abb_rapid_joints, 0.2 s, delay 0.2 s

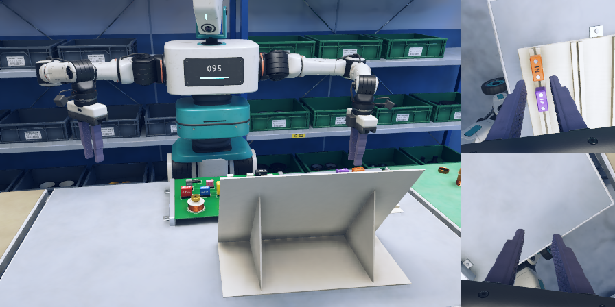R joints 80 88 -69 124 -84 99 80, 330 -390 958, 0 0 -100, -69 -73 0, 40. L joints 116 98 -117 117 -93 91 -69, 320 462 889, 0 -1 -100, 100 0 0, 35. Torso joints 340. Base. Camera 1439 -119 1423, -91 12 -40, 14 99 0
T_ROB_R: MoveAbsJ [79.8,88.0,-68.8,124.3,-84.2,99.2,80.2], vmax, fine, tool0;
T_ROB_R: g_MoveTo 40.2;
T_ROB_L: MoveAbsJ [116.0,97.6,-116.8,117.4,-93.0,90.5,-69.3], vmax, fine, tool0;
T_ROB_L: g_MoveTo 34.7;
Set_torso [339.8];
Set_base [0.0,0.0,0.0];

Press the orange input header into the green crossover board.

T_ROB_R: MoveAbsJ [79.8,87.9,-68.8,124.3,-84.2,99.3,80.2], vmax, fine, tool0;
T_ROB_L: MoveAbsJ [117.6,98.4,-120.0,115.1,-94.7,89.3,-72.0], vmax, fine, tool0;
Set_base [0.1,0.0,0.0];
